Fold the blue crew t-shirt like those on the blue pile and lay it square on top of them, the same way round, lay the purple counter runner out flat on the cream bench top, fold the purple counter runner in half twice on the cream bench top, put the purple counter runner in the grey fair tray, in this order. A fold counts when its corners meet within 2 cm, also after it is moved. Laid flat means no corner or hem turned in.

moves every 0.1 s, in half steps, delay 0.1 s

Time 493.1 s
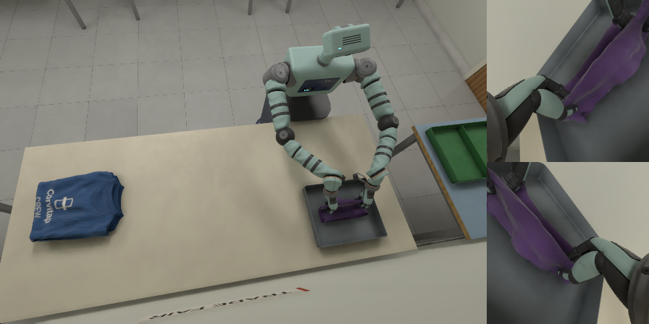C566 R625790320498600506525506403005t514531604i518549605m503549605e569747395 L667790327500600507495493600002t515466603i518451605m503451604e698744415

R498500502 L498500502504500500500
R498500500502500500500 L500502500
R498500498504500500500 L500502500504500500500
R500502498 L500502498
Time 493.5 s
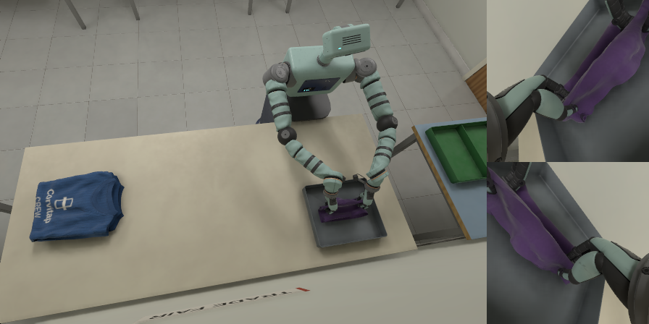C566 R625791320498600509525509404005t514531604i518548605m504549605e572746395 L667791326499600509495490599002t515466603i518451605m503451604e696743414

R500504500502500502500 L500502498
R498504498 L500504498
R498504498 L502506496
R498506498 L502506496
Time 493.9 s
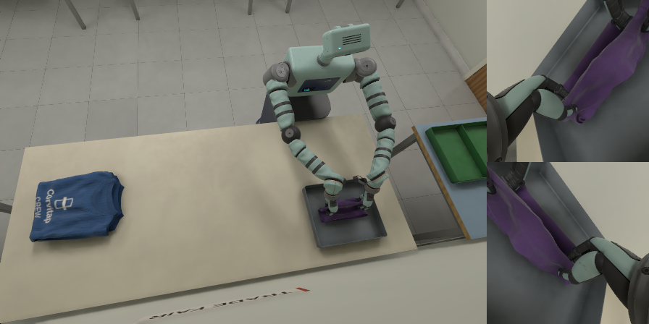C566 R626792318497599510525510404005t514531604i518548605m504549605e575744396 L668792325499600510495490599002t515466603i518451605m503452604e693743414

R496506498 L500506496
R496506500
hold
hold
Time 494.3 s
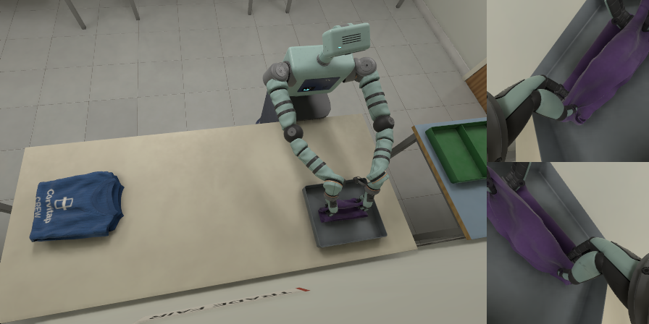C566 R626792318497599510525510404005t514531604i518548605m503549605e577743396 L668792324499600510495490599002t515466603i518451605m503452604e692743413

hold
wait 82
R498500506 L500498504
R496496508498500498500 L498494508
R496490510496500498500 L498488510496500498500
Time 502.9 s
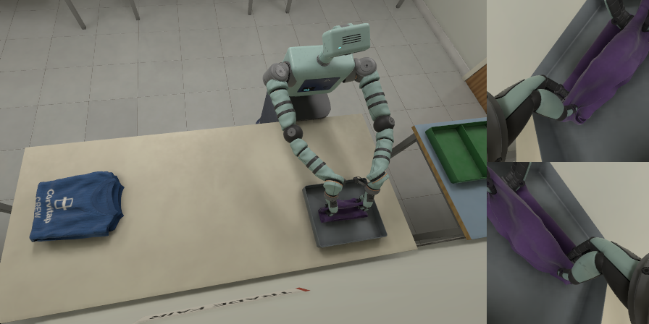C566 R626792318498600509525509404005t514531604i518548605m503549605e575744396 L668792325499600510495490599002t515466603i518451605m503452604e693743413

R496482516494500498500 L498480514494500498500e524494506
R496476518494500498500 L498476518494500500500e524492506
R496476518496500500500 L498476518
R496476518496500500500e482496496 L498476516496500500500
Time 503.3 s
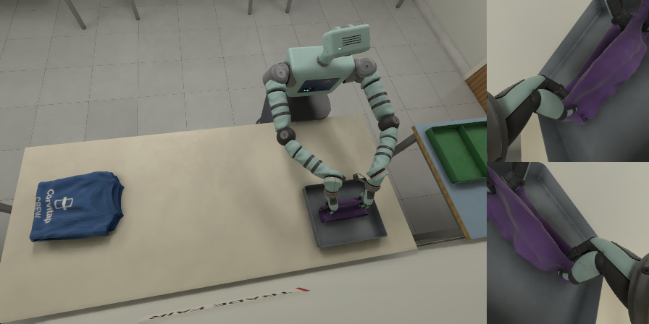C566 R625788320498600505525505403005t514531604i518548605m503549605e568747395 L667788327500600506495494600002t515466603i518451605m503452604e699742415

R496480516 L498480516496500500500
R496484512498500498500 L498484512
R496488510 L498486508
R498492508 L498492506498500500500
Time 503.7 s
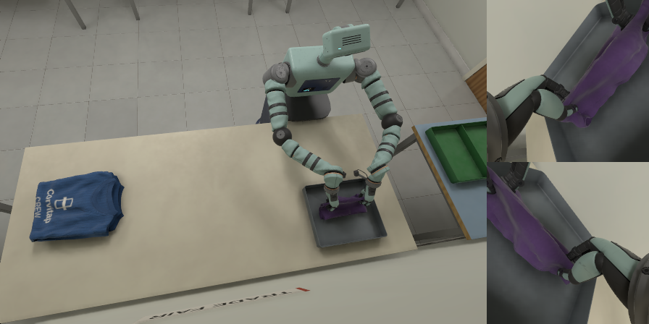C566 R625785322499600503525503403005t514531604i518548605m503549605e565746394 L667785329500600504495496600002t515466603i518451605m503452604e702741416

hold
R498498502 L500500502502500500500
R498500500502500500500 L500500500
R500502498504500502500 L500502498504500502500
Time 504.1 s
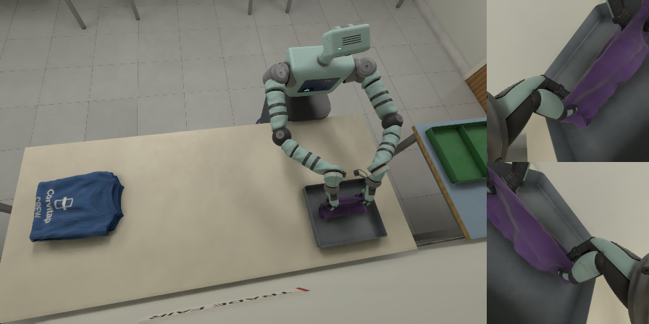C566 R625785322499600504525504403005t514531604i518548605m503549605e564746394 L667785329500600504495496600002t515466603i518451605m503452604e702741416

R500504498506500502500 L500504498506500502500
R500504498 L500504498506500500500
R500504498504500500500 L500502498504500498500
R500504496506500502500 L500504496504500500500
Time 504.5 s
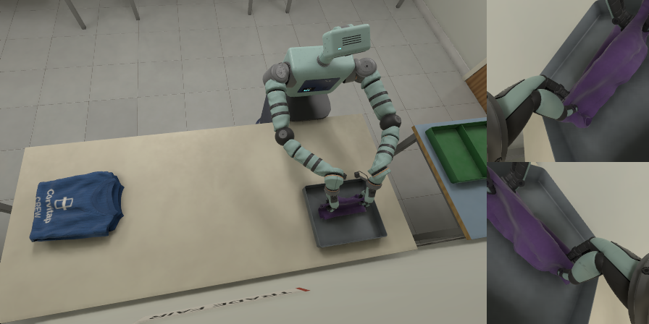C566 R625786321498600508525508404005t514531604i518548605m503549605e568745394 L667786328500600509495491600002t515466603i518451605m503452604e699741415

R500504494506500502500 L500506494506500500500
R500506494504500502500 L500506494
R498508494504500502500 L500508494504500500500
R498510496 L502508494
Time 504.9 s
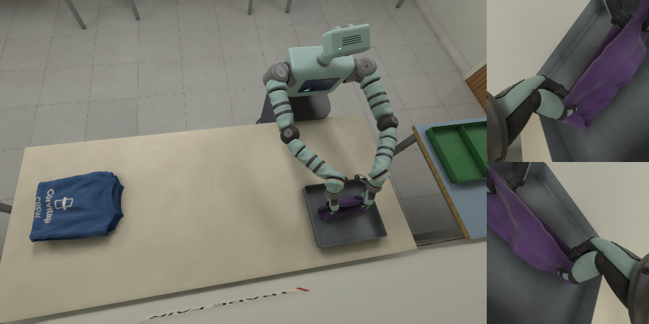C566 R625788319497599512525512404005t514531604i518548605m503549605e573743395 L667788326499599512495488599002t515466603i518451605m503452604e695741414

R498508496 L502508494
R498508500498500500500 L500508498
R498504502 L500506500498500498500
R498502504
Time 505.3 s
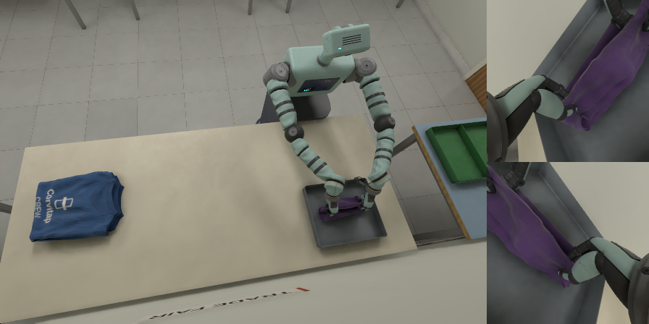C566 R626791318496599512525513404005t514531604i518548605m503549605e578741396 L668791324500599512495488599002t515466603i518450605m503452604e691741413

L500498504498500500500
R498498506498500500500
hold
hold
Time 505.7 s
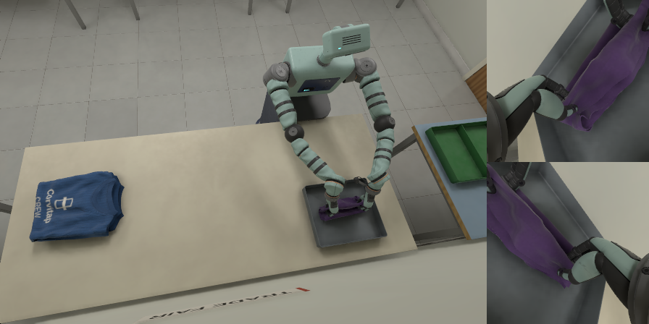C566 R626791318496599511525512404005t514531604i518548605m503549605e578742396 L668791324500599512495488599002t515466603i518450605m503452604e692742413

hold
R498498506
R498500510 L498498508
R496500512 L498498512
R494498514498500498500 L498500514498500500500
